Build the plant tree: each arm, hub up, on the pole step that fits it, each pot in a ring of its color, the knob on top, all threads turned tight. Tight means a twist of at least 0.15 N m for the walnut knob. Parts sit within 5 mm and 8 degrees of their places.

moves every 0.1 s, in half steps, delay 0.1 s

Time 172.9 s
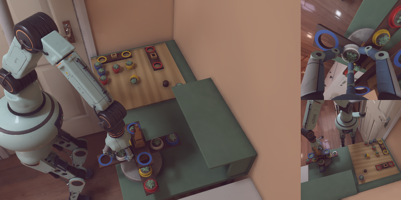C549 R459746395500600500595500531045t500469646i527515646m474515647e405628435

Rt500494500i504502500
R500496500t500498500
R500480500
R500462504t500501501
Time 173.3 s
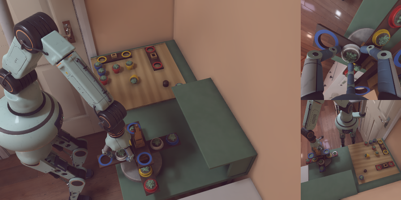C549 R460746395500600500595500531056t500463646i531518646m469518647e405628435

R495450518
R489448536
R482462566502498501500
R474478593502496501500
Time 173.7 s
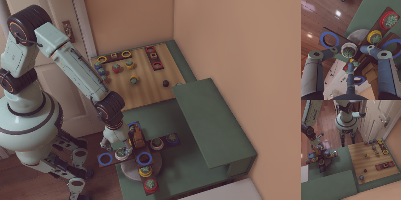C549 R458736398500600499595500530056t500464647i531518646m469518647e400623440

R471494605500494500500
R469504608500494500500
R470512607502492501500
R470516604502492501500
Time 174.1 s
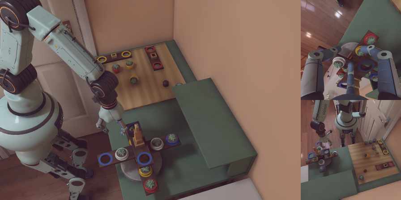C549 R452734420501600499594500534056t500464647i531518646m469518647e392616451

R470518604502492501500
R470520607502492501500
R470520607502492501500
R471522602502492501500
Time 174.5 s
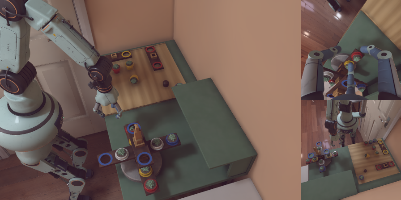C549 R446738443500600499592500540056t500464647i531518646m469518647e386613459

R471522602503492499500
R470522607503492499500
R470522607502492501500
R471522605503492502500
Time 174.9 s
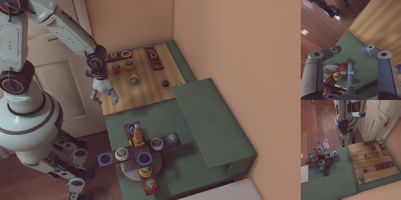C549 R439743465501600499589500545056t500464647i531518646m469518647e384612465

R470522607504490500500
R470522607503490499500
R471522605502492501500
R471520605503492502500
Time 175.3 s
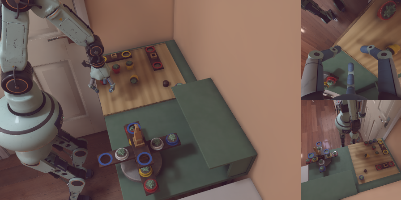C549 R431748491500600499585500552056t500464647i531518646m469518647e386614474

R471520605503492502500
R471520605502492501500
R469520608503492499500
R469518608503492499500
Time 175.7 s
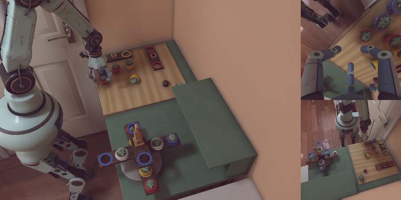C549 R426751511500600499583501556056t500464647i531518646m469518647e389616482

R470518607502492501500
R469518608502494501500
R471518605
R474516597
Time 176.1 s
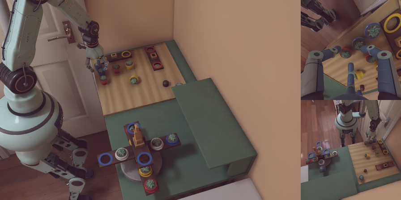C549 R418756537501600499579500561056t500464647i531518646m469518647e390622498

R480514573
R487510551
R494504525
R497502508
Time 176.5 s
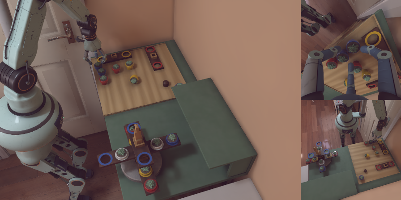C549 R414758550501600499579500561056t500464647i531518646m469518647e389626505

hold
hold
hold
R502510501
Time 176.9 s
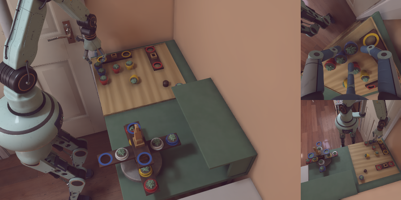C549 R414758551500600500579500561056t500464647i531518646m469518647e389626506

R502524501
R502536501
R502540501t500506500i495497500m504497500
R502534501i491495500
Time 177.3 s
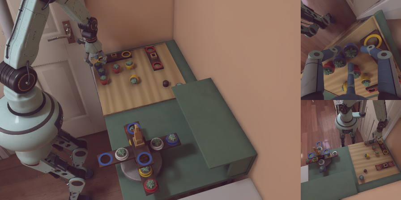C549 R414764551500600499579500561056t500464647i531518646m469518647e391629508

R500526500t500506500i496498500m504498500
R500514500t500505500i496498500m505498500
Rt500502500i499499500m502499500
Rt500512495i485491494m515492494
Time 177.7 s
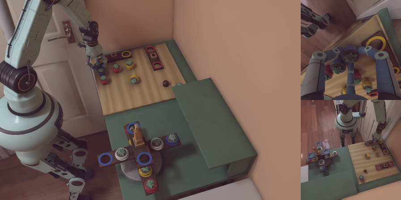C549 R414769551500600500579500561045t500470647i526515647m473516647e393632511

Rt500522490i473485486m526485486
R500498500t500524489i471483483m529483484
R500480500t500521490i472484484m528484485
R500460496
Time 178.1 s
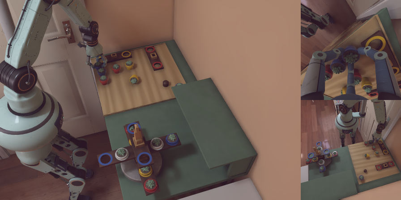C549 R414767551500600500579500561041t500473646i524514646m474515646e393631510

R505436482
R509420463
R516426437t500521491i472484484
R523442415m529483484
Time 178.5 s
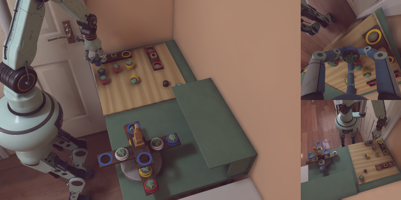C549 R416752543500600500579500561041t500473646i524514646m474515646e388621498

R526460403
R526472396
R525480393
R525486390
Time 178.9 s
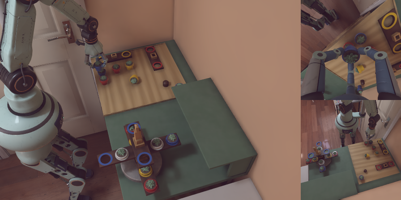C549 R421746524500600501579500561041t500473646i524514646m474515646e385616486

R525492390
R524494392
R523494389
R523496389
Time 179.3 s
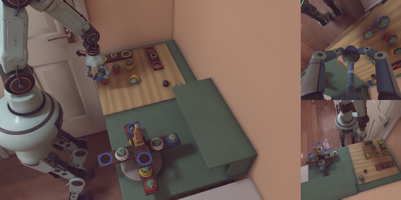C549 R426743501500600501579500561041t500473646i524514646m474515646e381612474

R524496387m529484485
R521496388
R521496388
R520494387
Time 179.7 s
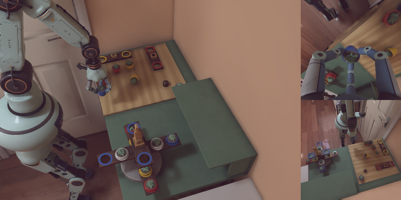C549 R432742474500600501579500561041t500473646i524514646m474515646e379611466

R517494390
R518494389496502500500
R518494386
R517492388
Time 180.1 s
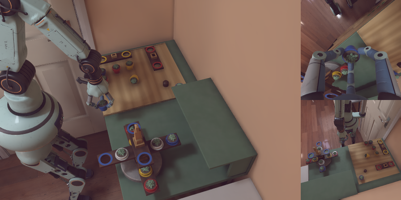C549 R435741453500600501580500560041t500473646i524514646m474515646e380611462

R517492388
R517492388
R516492385
R515492386
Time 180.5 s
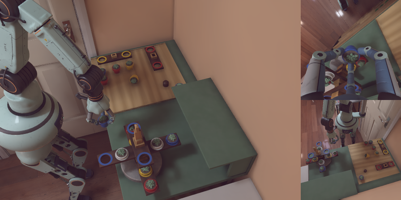C549 R439739426500600501580500560041t500473646i524514646m474515646e386613453

R514492388497502501500
R515490386t500520491m529485484
R515492391
R512492399
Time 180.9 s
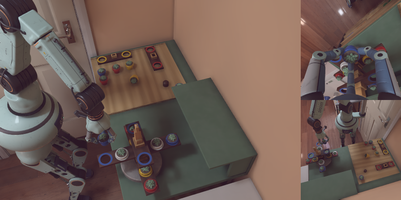C549 R441737405500600501580500559041t500473646i524514646m474515646e390616446

R508494420t500521491i471485483m529485484
R505496447
R504500474
R503500492
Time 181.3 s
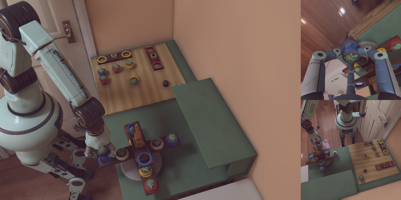C549 R443735390499600500580500559041t500473646i524514646m474515646e393620438

hold
hold
hold
R500512500
R500524500
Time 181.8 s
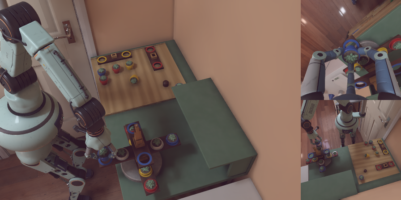C549 R443736389500600500580500559041t500473646i524514646m474515646e394620437

R500536500
R500542500t500516494i477488489m523488490
R500534500t500505498i492496497m508496497
R499524502t500499500i501500500m499500500
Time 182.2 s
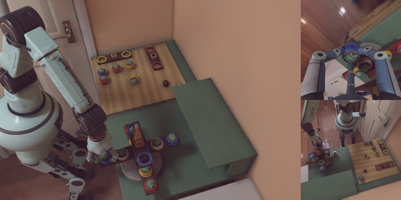C549 R443744389499600500580501560041t500473646i524514646m474515646e397623435

R499512502t500497500i503502500m498502500
Rt500496500i504502500m496502500
Rt500493500i506503500m495503500
Rt500495500m497502500
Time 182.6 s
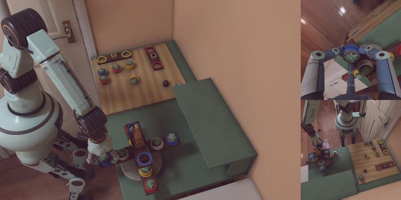C549 R443746390500600500580500560049t500469646i527516646m470517646e398624434

R500498500i503501500m499500500
R500482500
R503462502
R510448518
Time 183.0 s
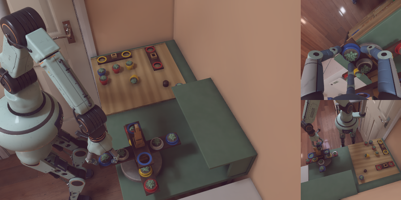C549 R443743390500600500580500559056t500465646i531518646m468518646e397623434

R519442538
R531448563
R542464583
R549476595
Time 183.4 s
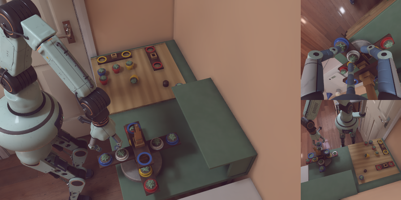C549 R450731402500600499580501559056t500465646i531518646m468518646e393618444

R552486597503500499500
R551492599
R551496596
R553500595
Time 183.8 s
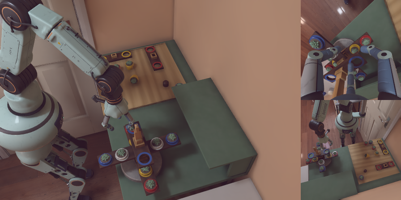C549 R461729424499600499580501559056t500465646i531518646m468518646e395618452

R555502596
R555506596503502499500
R553508595503506499500
R555510596501510498500
